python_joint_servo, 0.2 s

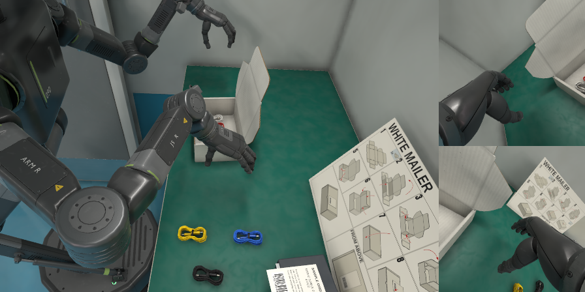R joints 81 46 -83 112 46 -80 75, 512 -176 933, 0 0 -100, 99 -12 0, 91, tips 15 -6 124, 21 100 125, 3 100 126, -13 101 122, -27 99 105. L joints 42 24 6 103 35 -98 -9, 550 320 1015, 17 -4 -99, -96 24 -17, 62, tips 15 -8 125, 21 -85 125, 4 -85 125, -13 -86 121, -28 -88 109. Torso joints 291. Base. Camera 396 -690 1533, 12 69 -71, 99 -13 4
right.servo_j([1.406, 0.805, -1.451, 1.953, 0.805, -1.399, 1.303])
right.gripper.move(0.091)
right.move_thumb(0.015, -0.006, 0.124)
right.move_index(0.021, 0.100, 0.125)
right.move_middle(0.003, 0.100, 0.126)
right.move_ring(-0.013, 0.101, 0.122)
right.move_little(-0.027, 0.099, 0.105)
left.servo_j([0.740, 0.415, 0.111, 1.798, 0.610, -1.717, -0.153])
left.gripper.move(0.062)
left.move_thumb(0.015, -0.008, 0.125)
left.move_index(0.021, -0.085, 0.125)
left.move_middle(0.004, -0.085, 0.125)
left.move_ring(-0.013, -0.086, 0.121)
left.move_little(-0.028, -0.088, 0.109)
torso.move(0.291)
base.move(0.000, 0.000, 0.000)

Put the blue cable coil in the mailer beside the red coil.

right.servo_j([1.366, 0.964, -1.453, 1.906, 0.815, -1.256, 1.197])
right.move_little(-0.028, 0.100, 0.105)
left.servo_j([0.739, 0.415, 0.110, 1.797, 0.609, -1.715, -0.154])
left.move_index(0.021, -0.086, 0.125)
left.move_middle(0.004, -0.086, 0.125)
left.move_little(-0.028, -0.087, 0.109)
